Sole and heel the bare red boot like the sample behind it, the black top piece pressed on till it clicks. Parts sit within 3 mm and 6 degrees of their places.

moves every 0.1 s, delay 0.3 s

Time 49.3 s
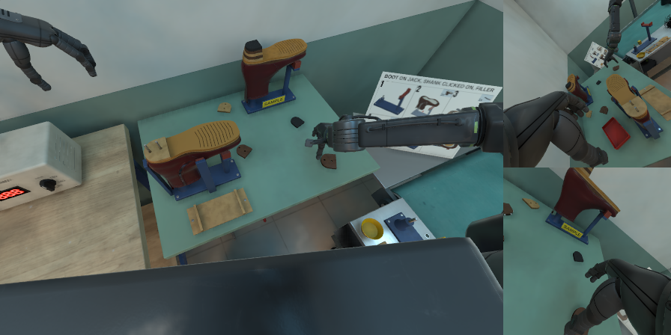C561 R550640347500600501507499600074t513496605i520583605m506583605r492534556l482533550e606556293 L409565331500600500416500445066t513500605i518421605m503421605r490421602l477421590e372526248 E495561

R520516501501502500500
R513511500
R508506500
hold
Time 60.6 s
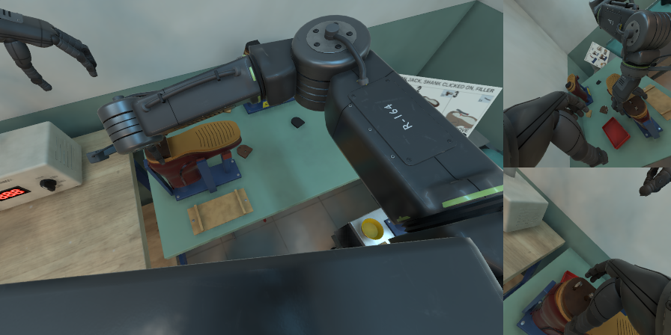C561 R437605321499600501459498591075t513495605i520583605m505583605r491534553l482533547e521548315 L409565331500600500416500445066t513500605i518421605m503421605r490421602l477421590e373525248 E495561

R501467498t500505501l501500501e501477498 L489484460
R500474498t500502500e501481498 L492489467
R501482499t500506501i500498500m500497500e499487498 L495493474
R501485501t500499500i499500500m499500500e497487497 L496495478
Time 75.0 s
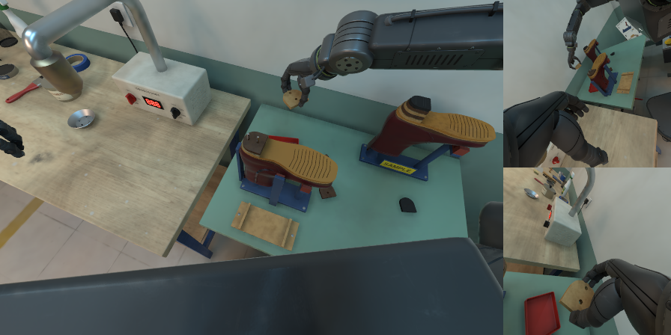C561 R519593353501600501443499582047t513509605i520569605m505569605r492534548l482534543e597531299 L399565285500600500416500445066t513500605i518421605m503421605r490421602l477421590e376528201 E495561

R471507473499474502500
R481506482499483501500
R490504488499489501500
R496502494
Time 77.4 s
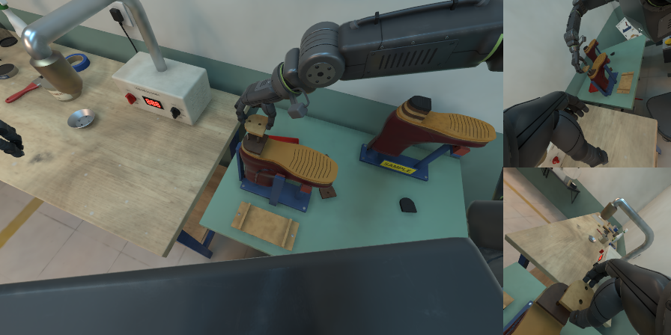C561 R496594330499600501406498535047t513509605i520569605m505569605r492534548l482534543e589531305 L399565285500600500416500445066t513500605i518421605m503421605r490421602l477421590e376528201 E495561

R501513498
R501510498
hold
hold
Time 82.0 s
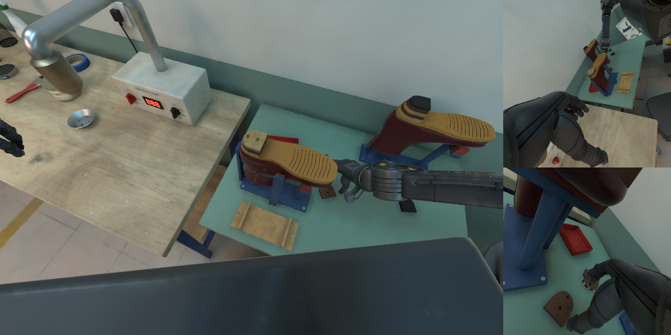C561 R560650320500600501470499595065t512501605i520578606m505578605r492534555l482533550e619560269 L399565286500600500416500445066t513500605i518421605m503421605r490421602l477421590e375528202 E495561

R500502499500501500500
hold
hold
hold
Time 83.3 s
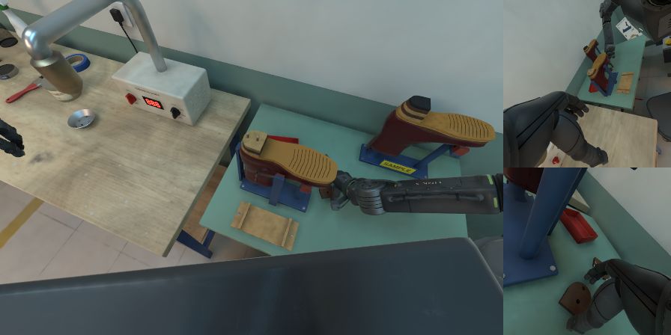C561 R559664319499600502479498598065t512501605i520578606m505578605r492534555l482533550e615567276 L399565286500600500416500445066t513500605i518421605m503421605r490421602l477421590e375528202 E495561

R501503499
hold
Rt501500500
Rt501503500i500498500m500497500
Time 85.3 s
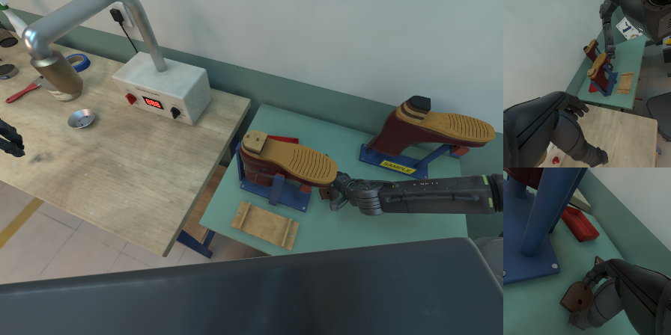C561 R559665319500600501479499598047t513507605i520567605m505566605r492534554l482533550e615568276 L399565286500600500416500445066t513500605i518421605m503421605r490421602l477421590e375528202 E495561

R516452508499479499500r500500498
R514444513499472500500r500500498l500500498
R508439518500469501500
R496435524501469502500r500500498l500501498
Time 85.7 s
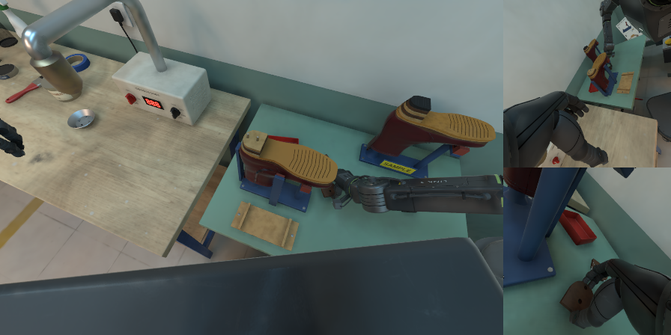C561 R560659319500600501476499597045t513508605i520567605m505566605r492534552l483534547e617565273 L399565286500600500416500445066t513500605i518421605m503421605r490421602l477421590e375528202 E495561

R483431527502471502500
R470429528501475502500
R461429527500479501500r499501499l500501499
R455431525500482501500
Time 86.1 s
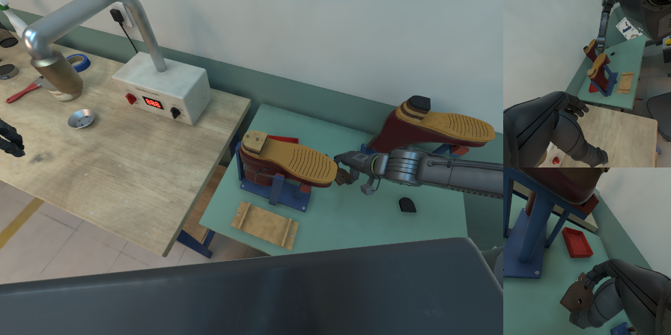C561 R564641325501600500447501585045t513509605i520567605m505566605r492534549l482534545e621556263 L399565286500600500416500445066t513500605i518421605m503421605r490421602l477421590e375528202 E495561

R450434523500484501500
R446437521500486501500
R442441519500487500500t500519498r500501499l500500499
R437446515500487500500
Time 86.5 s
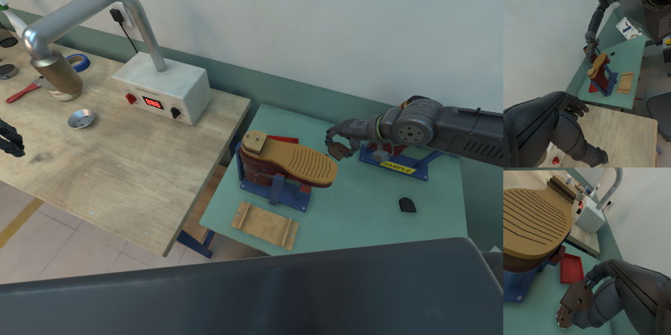C561 R553619334500600501428499570045t513509605i520567605m505566605r492534548l482535544e620552268 L399565286500600500416500445066t513500605i518421605m503421605r490421602l477421590e375528202 E495561

R432452511500486500500
R427463504500486501500
R423477495500485501500
R426490488500486501500
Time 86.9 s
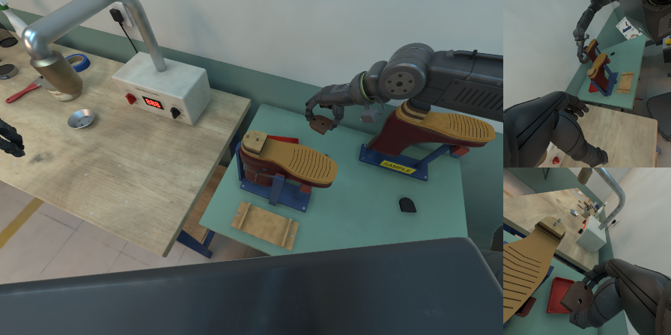C561 R533598341500600501417499556045t512508605i520567605m505566605r491535547l482535543e610543287 L399565285500600500416500445066t513500605i518421605m503421605r490421602l477421590e375528202 E495561

R436500484500488501500e460492536
R451505484500491501500
R467506487501493501500
R481504491
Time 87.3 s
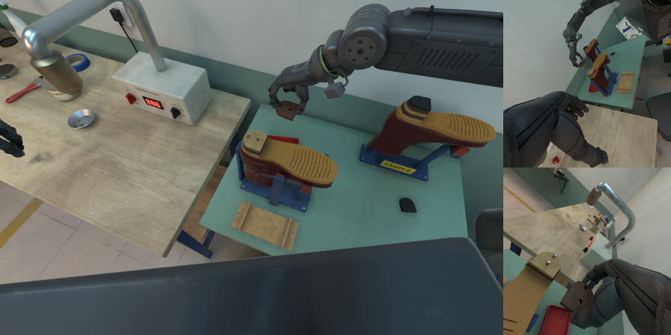C561 R512591340500600500410500544045t512508605i520567605m505566605r491535547l482535543e600540298 L399565285500600500416500445066t513500605i518421605m503421605r490421602l477421590e375528201 E495561

R491502495
R497501497
hold
hold
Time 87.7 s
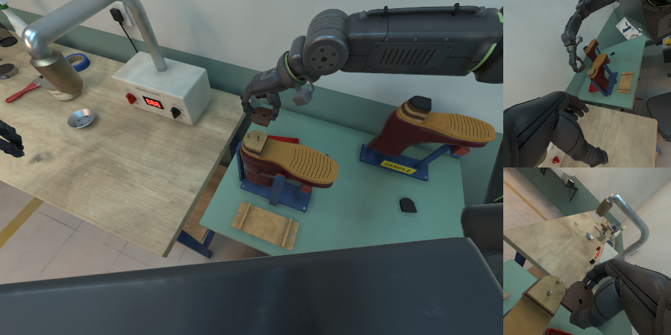C561 R499592336499600501407499536045t512508605i520567605m505566605r491535547l482535543e591538305 L399565285500600500416500445066t513500605i518421605m503421605r490421602l477421590e376528201 E495561

hold
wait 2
Rt502519497r500501500
hold
hold
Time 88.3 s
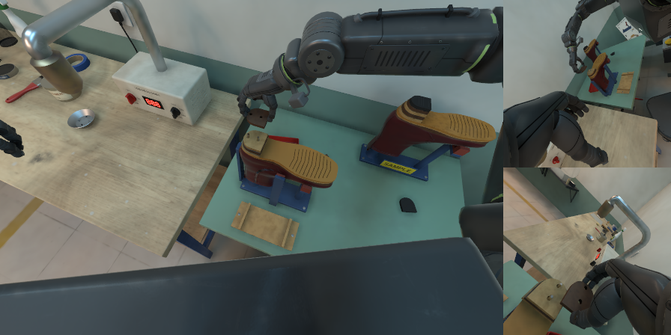C561 R497593336499600501406499535045t512508605i520567605m505566605r491535547l482535543e590539306 L399565285500600500416500445066t513500605i518421605m503421605r490421602l477421590e376528201 E495561

R499502489498500501500
R498505479497500501500
R497508473497500501500
R497509474497500501500
R498510482
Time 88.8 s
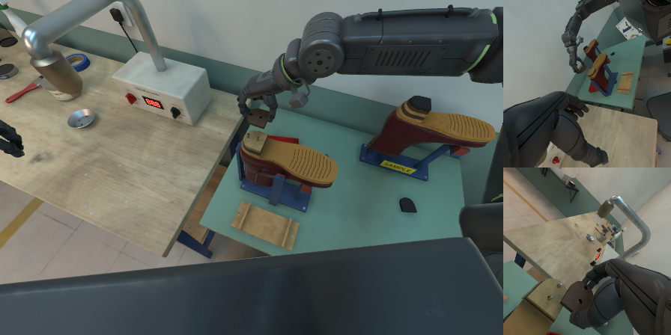C561 R497593335499600500406499535045t512508604i520567605m505566605r492536547l482535543e591539306 L399565285500600500416500445066t513500605i518421605m503421605r490421602l477421590e376528201 E495561

R499511490
R500512495
R501513498
R501510498
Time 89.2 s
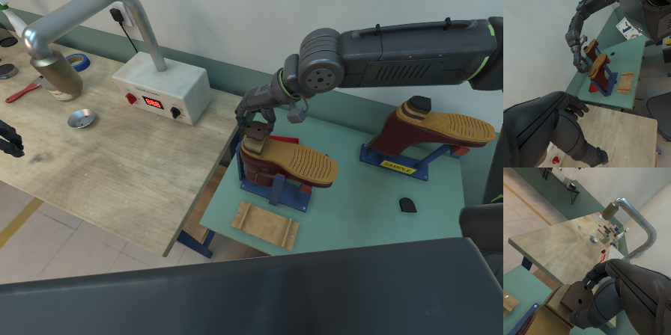C561 R496596328498600497407499535045t513508604i520567605m505566605r492536547l482535543e591540305 L399565285500600500416500445066t513500605i518421605m503421605r490421602l477421590e376528201 E495561

hold
hold
R501500499
hold
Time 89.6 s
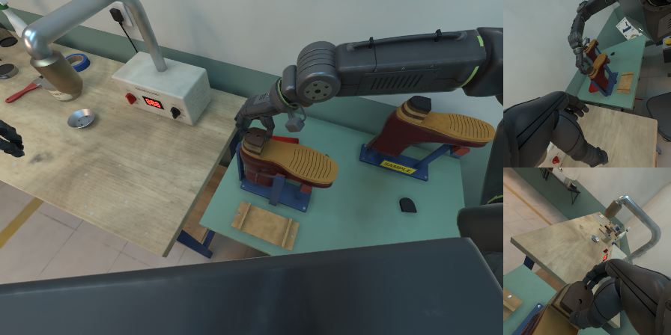C561 R496600327498600497406499535045t513508604i520567605m505566605r492536547l482535543e591542306 L399565285500600500416500445066t513500605i518421605m503421605r490421602l477421590e376528201 E495561

hold
R501502499t500510499i500495499m500495499
R501503499t499500500i500499500m500499500
R501503499t500499500i500501500m500501500
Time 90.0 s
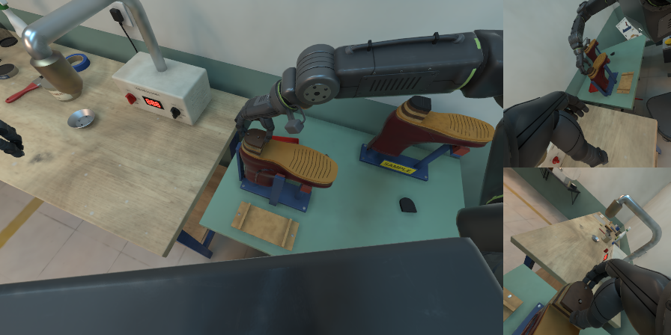C561 R496600327498600497406499535045t513508604i520567605m505566605r492536547l482535543e591542306 L399565285500600500416500445066t513500605i518421605m503421605r490421602l477421590e376528201 E495561

Rt500499500i500502500m500502500
Rt500499500i500503500m500502500
Rt500498500i500503500m500503500
Rt500493500i500508500m500509500r500498502l500499503
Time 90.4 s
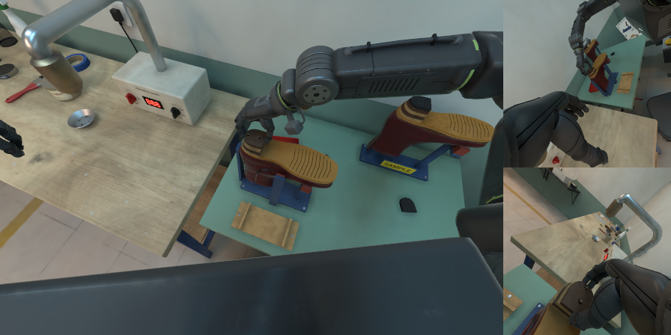C561 R496601327498600497406499535048t512506604i520567605m505567606r492536547l482535543e591543306 L399565285500600500416500445066t513500605i518421605m503421605r490421602l477421590e376528201 E495561

R501500499i500508500m500509500r500499503
Rt500496500r500498506l501498505
Rr500500504l500500503
R501498499t500499500i500503500m500503500r500500502l500500503
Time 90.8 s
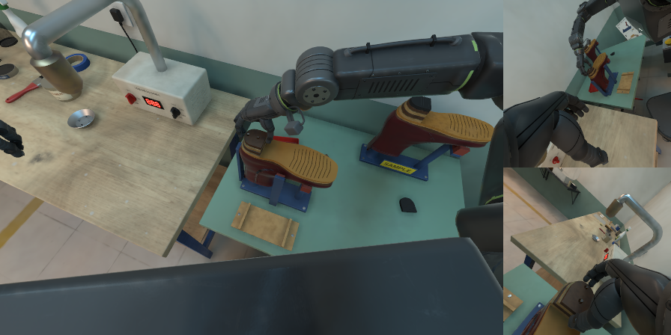C561 R496601327498600497406499535059t512502604i520574606m505573606r492535548l482534544e591543306 L399565285500600500416500445066t513500605i518421605m503421605r490421602l477421590e376528201 E495561

R501489499r500500502l500500501e500492499
R503478499500501500500l500500501e504487496
R514463498500506500500e513480487
R528454496500513500500t501503500i500498500m500498500r500499502l501499502
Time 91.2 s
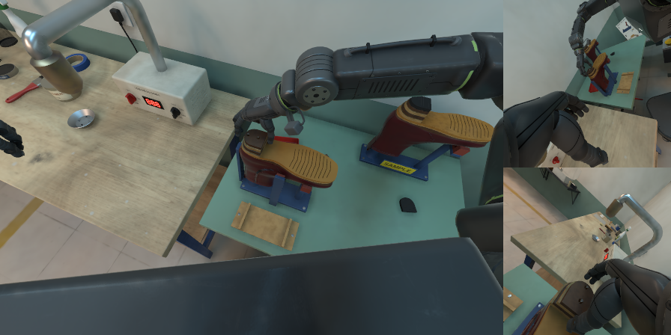C561 R496601327498600497406499535068t512499604i520580605m505579606r492535553l482534548e591542306 L399565285500600500416500445066t513500605i518421605m503421605r490421602l477421590e376528201 E495561

R546453492500519499500t501504501i500499500m500499500l501499501
R562458488500523499500t501510501i500496501m500495500r500500499l501500500
R574468485500523498500t500501500i499500500m500500499r500501500l500500501
R579477483500521499500t500506500i500497500m500497500r500500499l500500499
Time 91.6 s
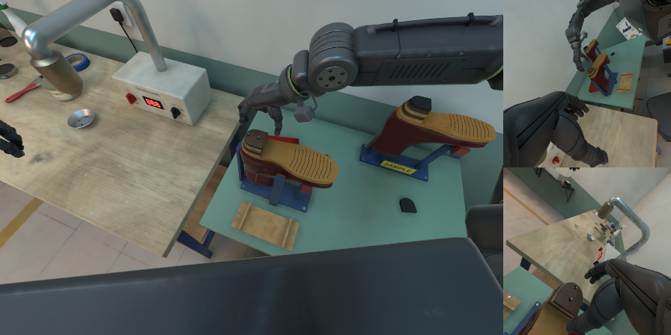C561 R501590326497600497410499543066t512500604i520579605m505579606r492534555l482533549e595538302 L399565285500600500416500445066t513500605i518421605m503421605r490421602l477421590e376528201 E495561

R582488481500518498500t499496499i500501499m500501500r500500501l500500501
R582498479500515498500i500500499
R582507478500513498500i500501500
R581515478500512499500t500498500
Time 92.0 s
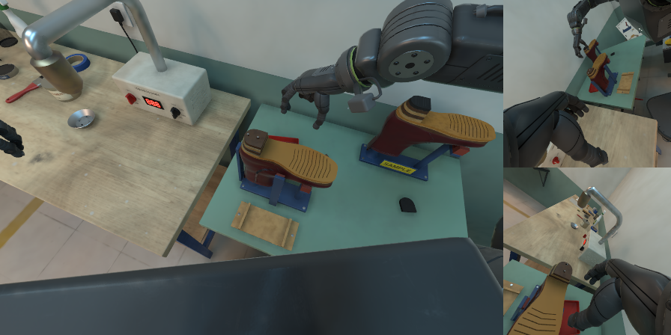C561 R523580323497600498423499563058t513506605i520577606m505577605r492534555l482533550e610538285 L399565285500600500416500445066t513500605i518421605m503421605r490421602l477421590e375528201 E495561

R579522478500511499500e512543411
R578529479500511499500e502542414
R575536481500512498500e494539421
R572543483499513498500
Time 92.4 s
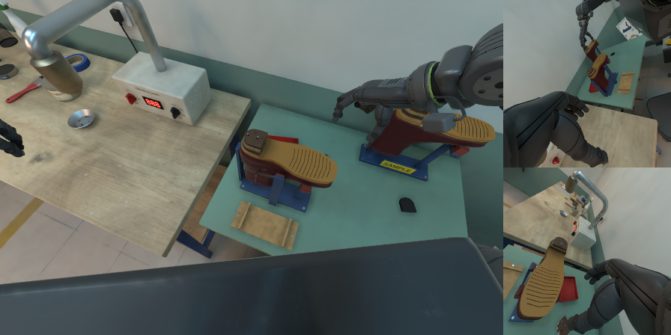C561 R552583317498600500434499575063t512502604i520578606m505577605r492534555l482533550e624552251 L399565286500600500416500445066t513500605i518421605m503421605r490421602l477421590e375529202 E495561

R568549486499515498500
R565554488499516499500e485516448
R563558489500517499500e485512456
R561561490500518498500e486512466
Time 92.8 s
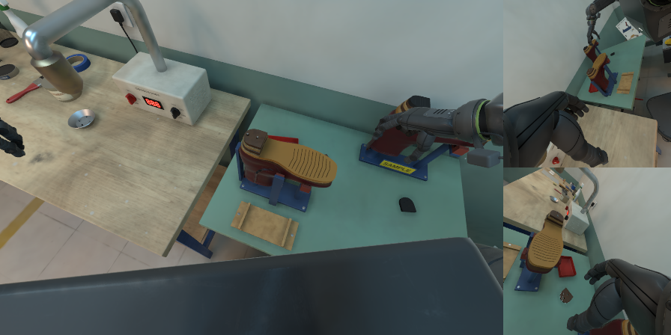C561 R572593313498600500443499582063t512502605i520578606m505577605r492534555l482533550e623561233 L399565286500600500416500445066t513500605i518421605m503421605r490421602l477421590e375529202 E495561

R558564491500519498500e488511475
R556566493500520498500e491511484
R554568494500520499500e494511492
R552569495500520499500e496513498
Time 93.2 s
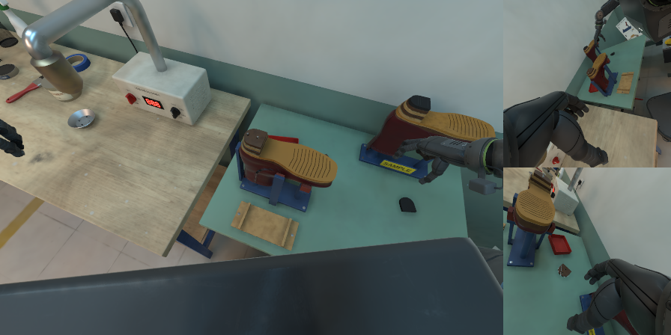C561 R592611310498600500459499591063t512502605i520578606m505577605r492534555l482533550e618566218 L399565286500600500416500445066t513500605i518421605m503421605r490421602l477421590e375529202 E495561

R550569495500520498500e497516504
R548566495500520498500e497519508
R541557496501517498500e497519509
R533547497501514499500e497518509
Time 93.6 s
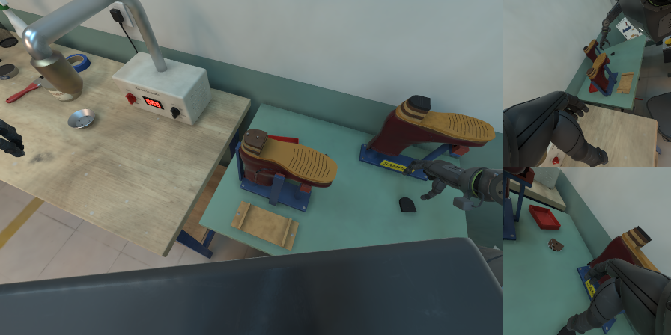C561 R608632309498600500480499598063t512502605i520578606m505577605r492534555l482533550e616570215 L399565286500600500416500445066t513500605i518421605m503421605r490421602l477421590e375528202 E495561

R523533497500510499500e494520505
R516522498500507499500e490524500
R511514498500505499500e486528496
R508511499e484530496
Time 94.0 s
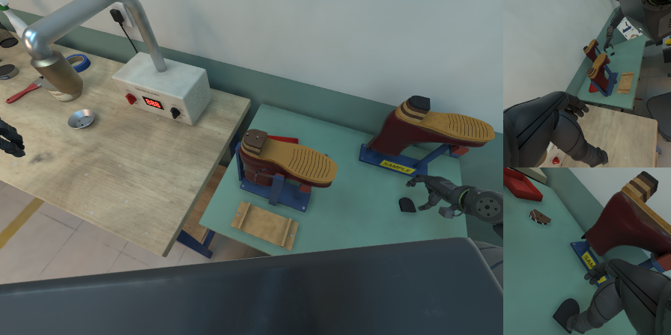C561 R621650308499600501498499600063t512502605i520578606m505577605r492534555l482533550e615575217 L399565286500600500416500445066t513500605i518421605m503421605r490421602l477421590e375529202 E495561

R505508499500502499500e487523497
hold
hold
hold
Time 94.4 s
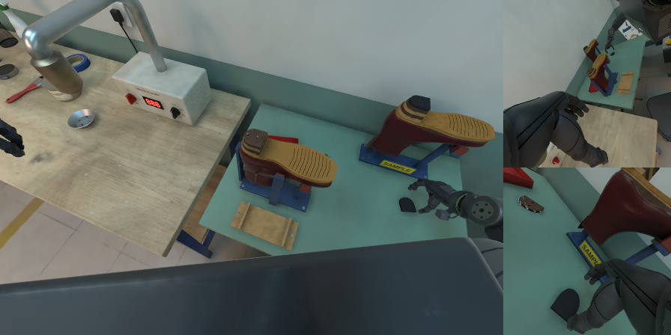C561 R625655308499600501503499600063t512502605i520578606m505577605r492534555l482533550e612583217 L399565286500600500416500445066t513500605i518421605m503421605r490421602l477421590e375528202 E495561

hold
hold
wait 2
R499499501
hold
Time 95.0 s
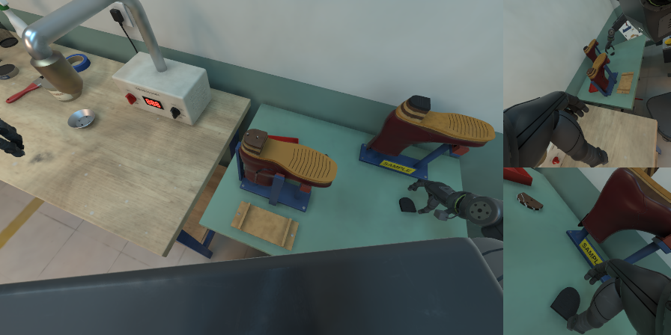C561 R625656308500600501504499600063t512502605i520578606m505577605r492534555l482533550e610587217 L399565286500600500416500445066t513500605i518421605m503421605r490421602l477421590e375529202 E495561

hold
R499500500
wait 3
R499507499e487519498
R498516498e477533499
R498523498e470541501
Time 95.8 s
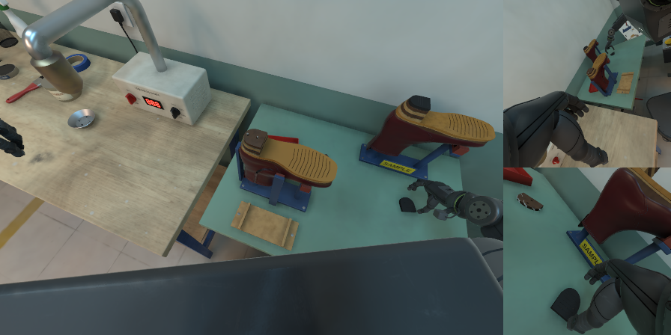C561 R625656308500600501504499600063t512502605i520578606m505577605r492534555l482533550e610587217 L399565286500600500416500445066t513500605i518421605m503421605r490421602l477421590e375529202 E495561

R497525499501500500500e471538504
R497521500e477529505
R498515500e484519504
R499509500
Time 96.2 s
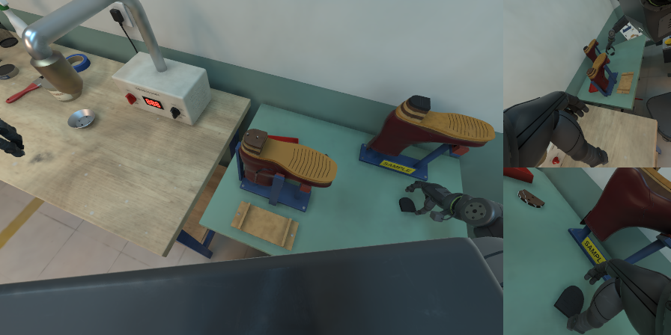C561 R625660308500600501504499600063t512502605i520578606m505577605r492534555l482533550e605594217 L399565286500600500416500445066t513500605i518421605m503421605r490421602l477421590e375529202 E495561

hold
hold
hold
hold
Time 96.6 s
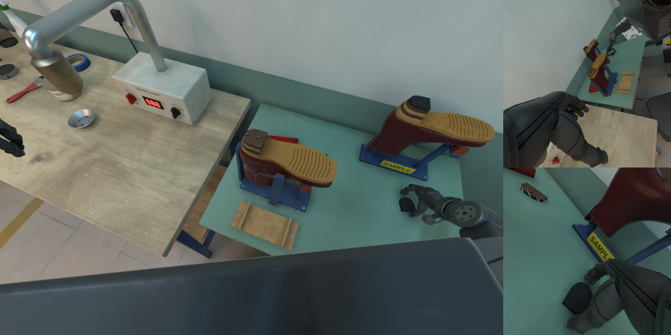C561 R624665308500600502504498600064t512501604i520578606m505577605r492534555l482533550e599602218 L399565286500600500416500445066t513500605i518421605m503421605r490421602l477421590e375529202 E495561

R501502499t501505500i500496500m500495500
R501500499
R501499499i500496500
Rt501506500i500496500m500495500
Rt501506500i500496500m500495500
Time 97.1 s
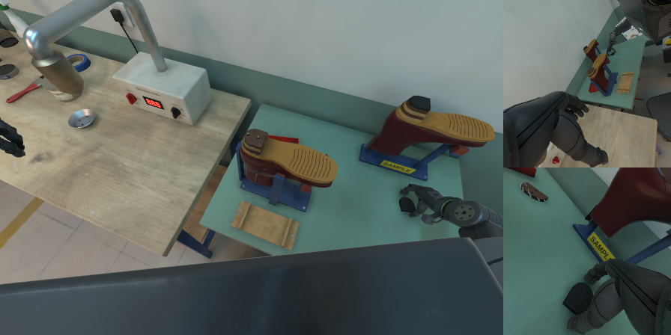C561 R624665308500600501504499600060t512502604i520575606m505575605r492534555l482533550e599602218 L399565286500600500416500445066t513500605i518421605m503421605r490421602l477421590e375529202 E495561

Rt500505500i500496500m500495500
Rt500505500i500496500m500495500
Rt500505500i500496500m500495500
Rt500501500i500495500m501500500
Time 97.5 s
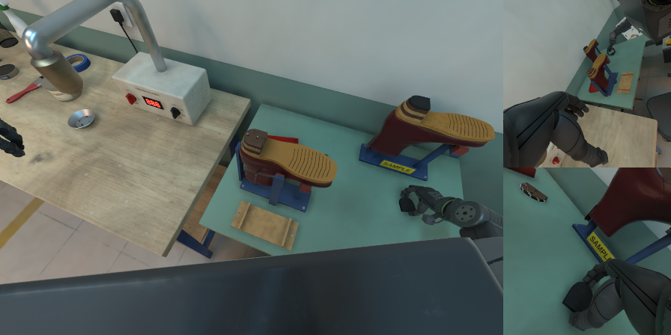C561 R624665308500600502504498600050t513507604i520571606m505570605r492534555l482533550e598602218 L399565286500600500416500445066t513500605i518421605m503421605r490421602l477421590e375529202 E495561

Rt500501500i500499500m500499500
Rt500509500i500497500m500496499r500500499l500500499
Rt501517498i499494499m500493498r500500497l500500498
R500498500t501520497i499492499m500491498l501500498
R500490500l501500498e507492497
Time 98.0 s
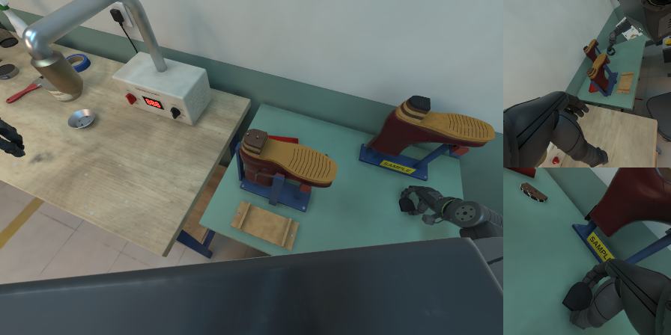C561 R624665308500600502504498600046t513508604i520567606m505568605r492534555l482533550e599602218 L399565286500600500416500445066t513500605i518421605m503421605r490421602l477421590e375529202 E495561

R498478501t501519497i499490499m500490498r500500498l501500498e515481494
R488463504500496500500r500500498e525467492
R476451508500491500500r500500498l500500498e531456494
R462444513500485500500r500500498l500500498e531454499
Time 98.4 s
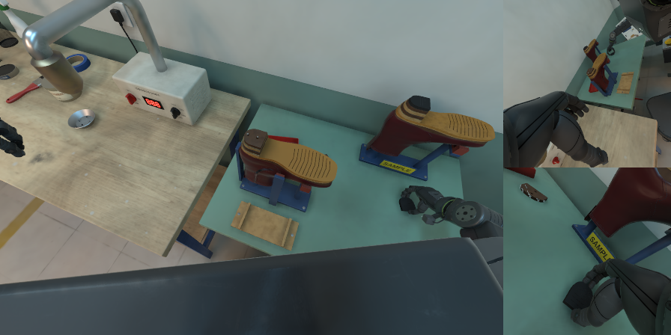C561 R624664308500600502504498600042t512512604i520567605m505566605r492534553l482533548e599601217 L399565286500600500416500445066t513500605i518421605m503421605r490421602l477421590e375529202 E495561

R452442516499481501500e526462505
R445442518499479501500r500500498l500500498
R441444518499478501500
R439445519500478500500e518480522
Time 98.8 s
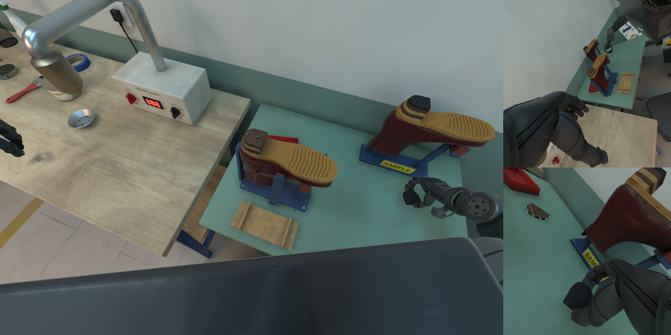C561 R617648311501600502495498600041t512512604i520566606m505566605r492534550l482533546e609587216 L399565286500600500416500445066t513500605i518421605m503421605r490421602l477421590e375528202 E495561

R439446518500478500500r500501499l500501499e523469529
R438447518500478500500e527454538
R436449517500478501500e527444547
R433451517500478501500e523442553
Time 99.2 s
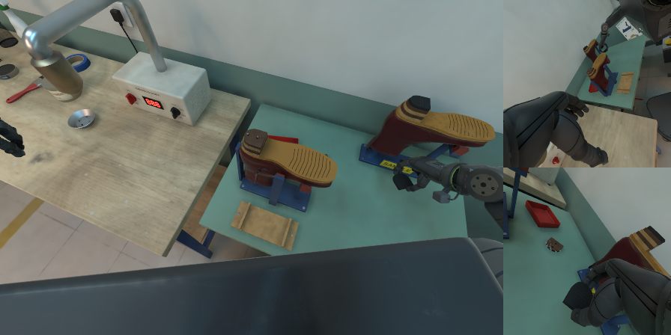C561 R601632315500600501475499597041t512512604i520566606m505566605r492534549l482533544e614581220 L399565286500600500416500445066t513500605i518421605m503421605r490421602l477421590e375529202 E495561

R431454517500478502500t502519497r499501499l500501499e515453558
R429455517500478502500
R428457516500478501500
R428458515500479501500
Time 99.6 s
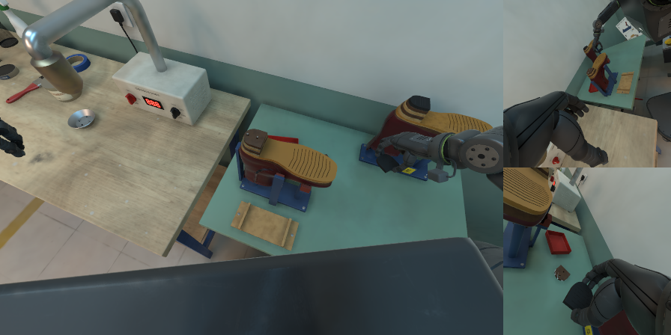C561 R581616321501600502453499588041t512512604i520566606m505566605r492535548l482534543e622565233 L399565286500600500416500445066t513500605i518421605m503421605r490421602l477421590e375528202 E495561

R427461514500480501500
R426464514500480501500
R424468514500481501500e475460573
R423474514500481501500e466460573
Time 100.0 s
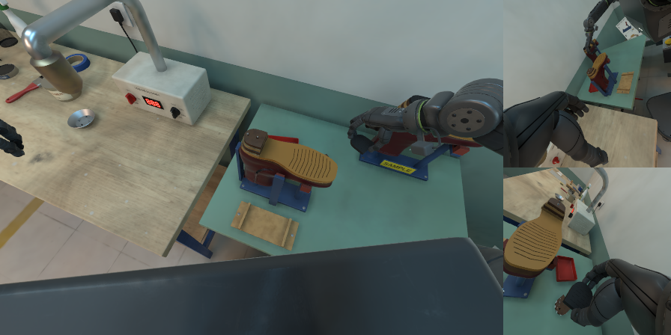C561 R556600327500600501431499573041t513512604i520566606m505566605r491535547l482535543e623551258 L399565286500600500416500445066t513500605i518421605m503421605r490421602l477421590e375528202 E495561

R421480515501481501500e457462572
R421489516501482501500e450470569
R422497516501483501500e446478564
R430503514501486501500e447488555
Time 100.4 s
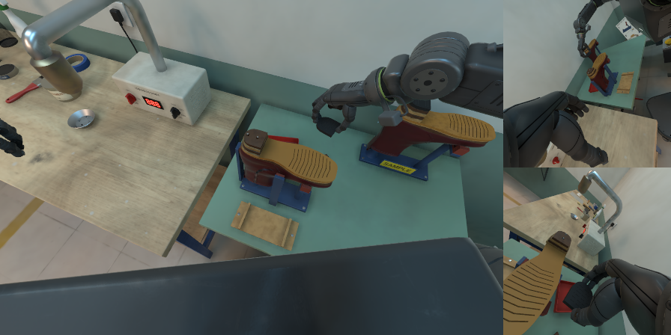C561 R535592330499600500419499559041t513512604i520566606m505566605r491535547l482535543e616542276 L399565286500600500416500445066t513500605i518421605m503421605r490421602l477421590e375528202 E495561

R442507512501488501500e453493543
R458507508501492502500
R473505506501495502500
R486502503501497501500
